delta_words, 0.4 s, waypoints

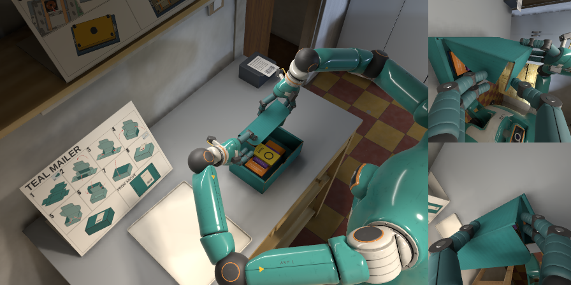R 185 982 872, -35 93 -4, 87 35 34, 72, tips 0 -43 145, 12 44 147, -12 48 147. L 105 973 724, 64 49 59, 35 -87 34, 37, tips 0 28 145, 12 -29 146, -12 -25 146. Base. Camera 2008, -1 80 60, 100 1 0

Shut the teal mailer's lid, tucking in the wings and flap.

R right 15 down 7 near 14 tipnear 1 ccw 4 tipleft 6 close 1t500497500i500500500m500491499 L right 17 down 14 near 14 tipaway 3 cw 7 tipleft 8 close 4t500498500i500503500m500500501 B500500500
